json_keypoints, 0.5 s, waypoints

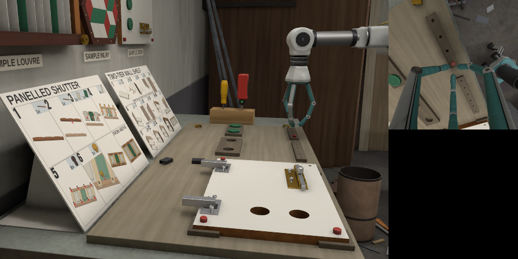R 176 -626 80, 0 0 -100, -16 99 0, 24, tips 0 -18 200, 16 9 199, -16 9 200. Base. Camera 890 503 360, -28 -93 -23, -96 29 1
{"arm": {"points": [176.9, -625.6, 199.9, 179.7, -647.2, 79.8, 172.8, -604.0, 79.9], "thumb": [0.0, -17.8, 199.6], "index": [16.0, 9.3, 199.3], "middle": [-16.2, 9.2, 199.8]}, "base": [0.0, 0.0, 0.000]}

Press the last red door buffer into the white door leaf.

{"arm": {"points": [177.1, -625.9, 177.5, 179.6, -645.0, 57.5, 173.6, -607.0, 57.5], "thumb": [0.0, -15.7, 199.5], "index": [13.7, 7.7, 199.3], "middle": [-13.3, 8.2, 199.8]}, "base": [0.1, 0.0, 0.000]}
